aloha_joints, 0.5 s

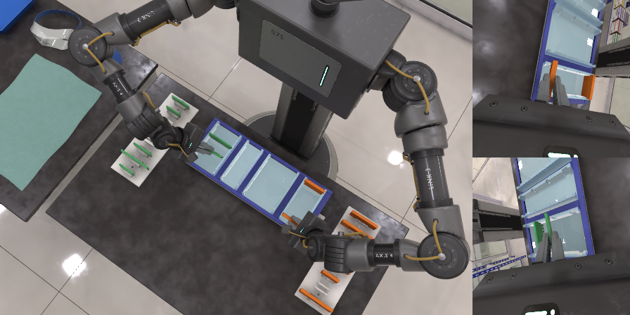R joints 76 38 -113 111 -44 12 -107, 344 -140 76, -38 48 -79, 91 3 -42, 5. L joints 79 47 -115 108 -43 13 -118, 387 206 79, -25 -50 -83, -96 2 28, 9. Torso joints 873. Base. Camera 712 204 1454, -27 -18 -95, -57 82 1
[1.385, 0.816, -2.004, 1.889, -0.752, 0.221, -2.068, 0.08, 1.332, 0.662, -1.976, 1.929, -0.774, 0.207, -1.867, 0.04, 0.873, 0.000, 0.000, 0.000]

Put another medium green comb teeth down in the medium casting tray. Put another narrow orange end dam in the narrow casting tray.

[1.371, 0.809, -2.006, 1.878, -0.745, 0.211, -2.076, 0.00, 1.305, 0.649, -1.983, 1.896, -0.762, 0.199, -1.893, 0.00, 0.873, 0.000, 0.000, 0.000]
